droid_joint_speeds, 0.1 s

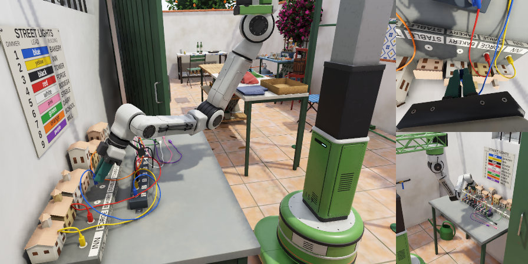R joints 12 25 -53 90 5 -73 20, 918 194 128, 55 17 -82, -37 93 -6, 11. Torso joints 591. Base. Camera 681 929 562, -12 -92 -38, -99 15 -3

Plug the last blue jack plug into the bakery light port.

[-0.10, 0.00, 0.04, -0.38, -0.04, 0.35, 0.20, 1.00, 0.000, 0.000, 0.000, 0.00]
